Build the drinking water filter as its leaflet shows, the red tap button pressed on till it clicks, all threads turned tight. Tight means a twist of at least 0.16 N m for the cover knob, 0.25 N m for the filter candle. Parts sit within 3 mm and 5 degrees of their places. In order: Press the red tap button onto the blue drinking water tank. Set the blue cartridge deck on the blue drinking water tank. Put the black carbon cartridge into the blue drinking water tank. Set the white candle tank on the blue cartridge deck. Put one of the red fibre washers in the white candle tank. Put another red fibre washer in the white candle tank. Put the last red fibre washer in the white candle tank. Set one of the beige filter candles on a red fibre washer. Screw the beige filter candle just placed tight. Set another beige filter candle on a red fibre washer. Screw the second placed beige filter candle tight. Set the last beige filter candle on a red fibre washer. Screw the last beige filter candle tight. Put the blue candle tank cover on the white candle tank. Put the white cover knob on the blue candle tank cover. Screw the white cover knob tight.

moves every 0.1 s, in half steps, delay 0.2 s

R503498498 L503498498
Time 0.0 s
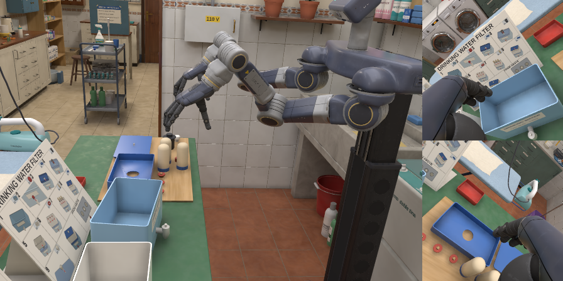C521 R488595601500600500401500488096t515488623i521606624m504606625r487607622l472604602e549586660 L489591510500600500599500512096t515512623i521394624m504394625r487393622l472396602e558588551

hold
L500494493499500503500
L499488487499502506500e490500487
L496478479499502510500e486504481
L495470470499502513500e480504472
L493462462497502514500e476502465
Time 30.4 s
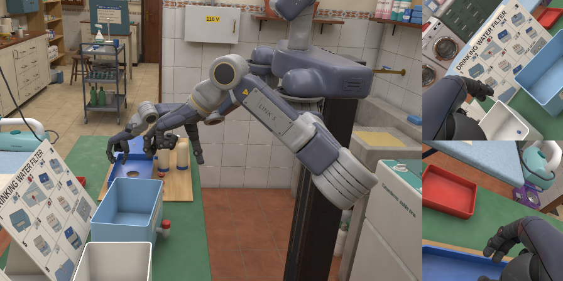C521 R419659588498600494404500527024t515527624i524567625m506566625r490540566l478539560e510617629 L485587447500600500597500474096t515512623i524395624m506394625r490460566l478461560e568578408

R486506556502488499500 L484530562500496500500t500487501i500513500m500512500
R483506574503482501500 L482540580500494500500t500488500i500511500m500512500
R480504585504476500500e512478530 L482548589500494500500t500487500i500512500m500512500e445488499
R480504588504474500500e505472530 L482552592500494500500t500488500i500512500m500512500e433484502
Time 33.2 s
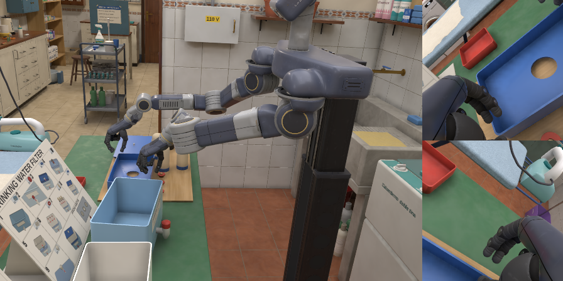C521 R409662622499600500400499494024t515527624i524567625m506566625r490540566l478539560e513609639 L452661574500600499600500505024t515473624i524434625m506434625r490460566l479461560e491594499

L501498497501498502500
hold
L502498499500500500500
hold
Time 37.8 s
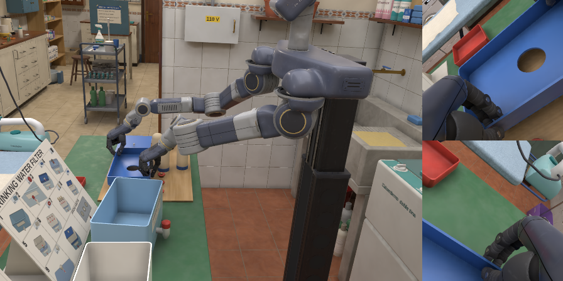C521 R409665622500600500400500494000t515540624i523553625m506553625r490541557l478541551e512611637 L451665577500600500600500507000t515460624i525447626m506447625r490458557l478458552e493597502

R503388498500502500500e487454517 L500392496500502500500e484450489
R505396490e485456514 L504398488500504500500e485454483
R508410476500502500500e485462510 L506410472e486462471
R513434452500504500500e484474501 L509436450500502500500e487476449
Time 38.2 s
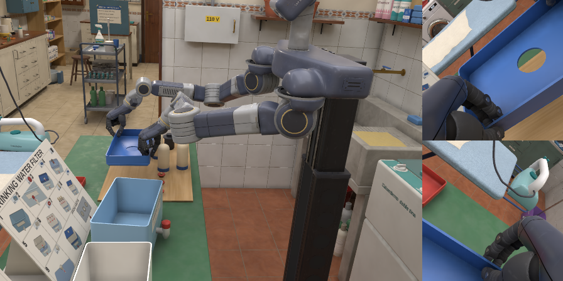C521 R409642622500600500400500495000t515540624i523553625m506553625r490542556l478541551e511602643 L451642576499600500600500505000t515460624i525447626m506447625r490457556l478459551e489587499

R516462424e480488491 L512466422500502500500e489490422
R520484403e478498483 L517488400500504500500e493500403
R523496394500502500500e474504476 L518496390e503506395
R523500394500504500500e469504472 L520500388499502498500e512508391
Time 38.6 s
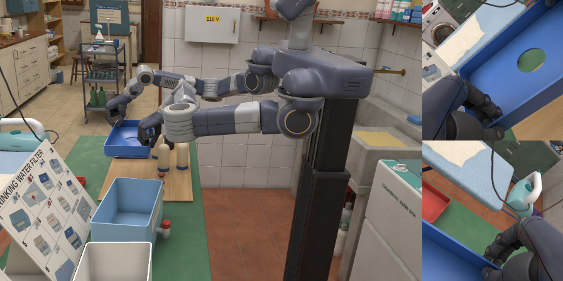C521 R412631610500600500400500497000t515540624i523553625m506553625r490542556l478541551e509597643 L453631563499600500600501503000t515460624i525447626m506447625r490457556l478459551e486581487

R522500392e463502467 L520502388499502498500e522506392
R525500393499502498500e460502462 L521500390499502498500i496511496m500507497e531504391
R525500393e458500455 L521500390499504498500e541504392
R524500391500502500500e455498448 L520500388e550504391
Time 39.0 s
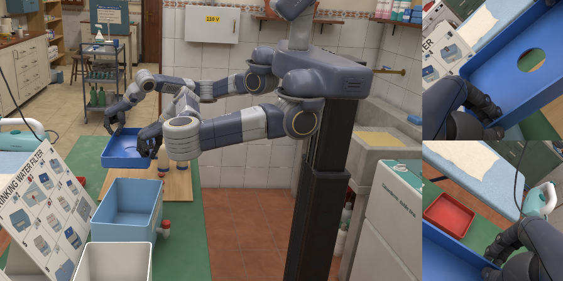C521 R416631589500600500400500498000t515540624i523553625m506553625r490542556l478541551e503598638 L456631542499600500600501502000t515460624i525447626m506447625r490457556l478459551e489583463

R524500391500504500500e454498441 L519500387499502498500e564500394
R522500392e454496437 L520500388499502498500e575498397
R523500394500502500500e455494432 L518500390e586498404
R523500394500502500500e459494427 L519500391500502500500e596496409
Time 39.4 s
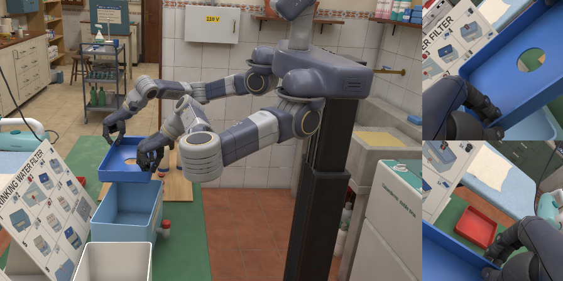C521 R422631562500600500400500501000t515540624i523553625m506553625r490542556l478541551e494598628 L461632514500600500600500499000t515460624i523447626m507447625r490457556l478459551e500583439

R523500394500502500500e462492420 L519500391500504500500e607494419
R524500398500502500500e465492418 L518500392e611492433
R522498404500502500500e472490418 L516500398e605490446
R518498420e480492430 L516500417500502500500e593490463
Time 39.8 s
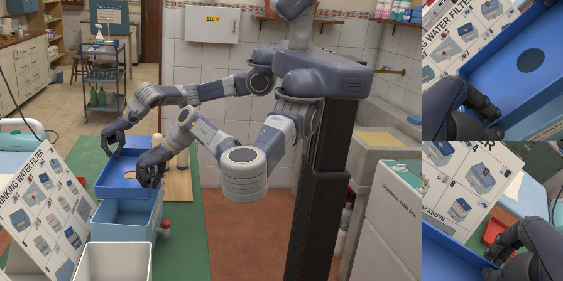C521 R427632538501600500400501502000t515540624i523553625m506553625r490542556l478541551e485596612 L465632490500600500600500497000t515460624i523447626m507447625r490457556l478459551e522583419

R513498445498502501500e488492451 L512498443
R506498472e494496471 L505498471
R503498493 L502498492
R502498503500500500500
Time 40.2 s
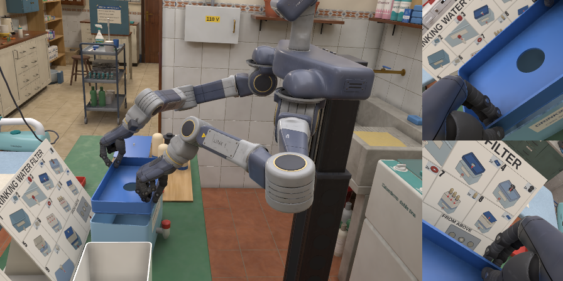C521 R430632522500600500400500504000t515540624i523553625m506553625r490542556l478541551e481594597 L468632474500600501600500496000t515460624i523447626m507447625r490457556l478459551e543581410

R502498503t500515494i499494498r500501500
hold
hold
hold
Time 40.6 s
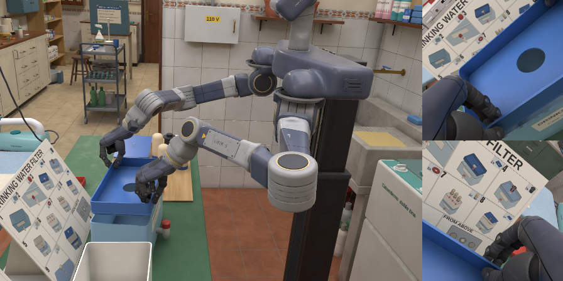C521 R430632522501600500400500504000t514540624i523553625m506553625r490543556l478541551e480594596 L468632473500600500600500496000t515460624i523447626m507447625r490457556l478459551e544581410

R501498506 L503498505
hold
R501498506
L504498502
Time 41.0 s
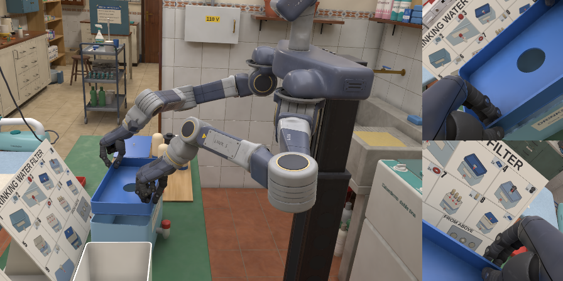C521 R430632522500600500400500504000t514540624i523553625m506553625r490543556l478541551e480594596 L468632473500600501600500496000t515460624i523447626m507447625r490457556l478459551e544581410

hold
R502500503 L503500501
R499508506 L499508503
R496518509500502500500 L496520505498502501500
R496528512 L493528507
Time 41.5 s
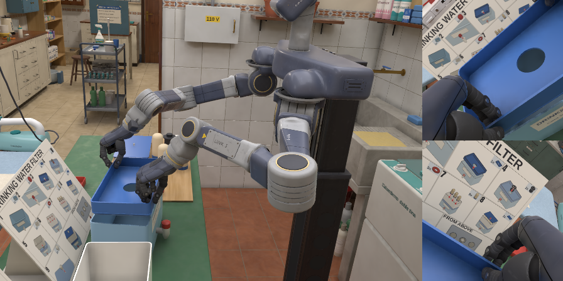C521 R430632522500600500400500504000t514540624i523553625m506553625r490543556l478541551e480594596 L468633474500600501600500496000t515460624i523447626m507447625r490457556l478459551e544581410

R497534511500502500500 L492532505500502500500
R498530508 L498530504
R500522504 L501522502
R502514503 L503516501
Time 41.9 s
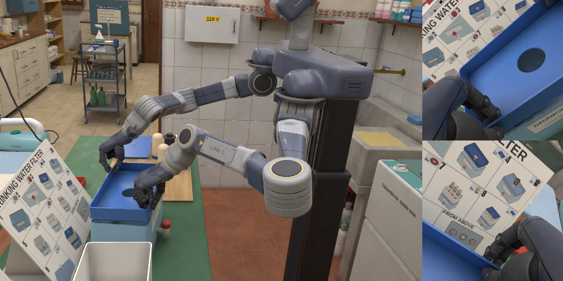C521 R429638524501600500400501505000t514540624i523553625m506553625r490543556l478541551e482598597 L466639474500600500600500495000t515460624i523447626m507447625r490457556l478459551e542585411

R502510503 L503510501
L503506501
hold
hold
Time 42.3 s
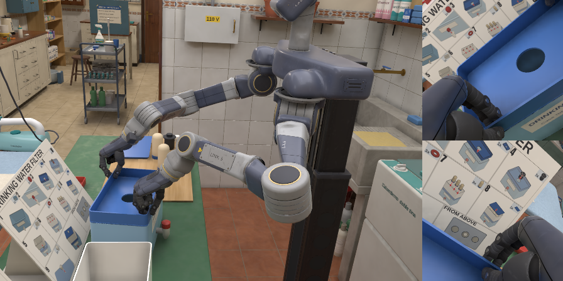C521 R429643524501600500400500505000t514540624i523553625m506553625r490543556l478541551e483600597 L466643475500600501600500495000t515460624i523447626m507447625r490457556l478459551e543588412

R501502502500502500500t500508498i500497499m500496499 L502502499499502498500t500492497i499505498m499504498
Rt500501500i500501500m500500501 Lt500499500i500501500m500501500
Rt500499500i500502500m500502500 Lt500501500i500499500m500498500
Rt500498499i500503500m500503499 Lt500502500i500496500m500497500
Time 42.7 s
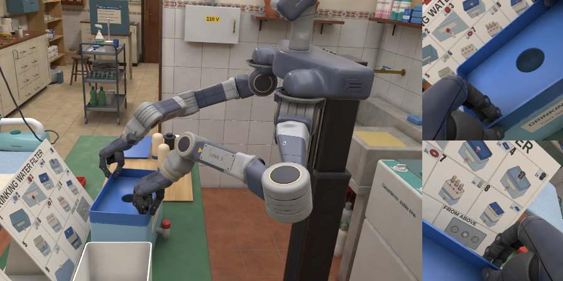C521 R429643524500600500400500506000t514539624i523553625m506553625r490543556l478541551e483600597 L466643475500600500600500494000t515461624i523447626m506447625r490457556l478459551e543588412

Rt500497499i500504500m500504499 L503502501t500504500i499499499m500496500
Rt500492500i500509500m500509500r500499502l500499501 Lt500508500i500490500m500492500r500501502l500501501
Rt500491501r500498504l501498505 Lt500509500i501485498m500492500r500503503l501503503
R506496501t500495501r500499503l500499504 Lt500505500i501488498r500502506l501502505
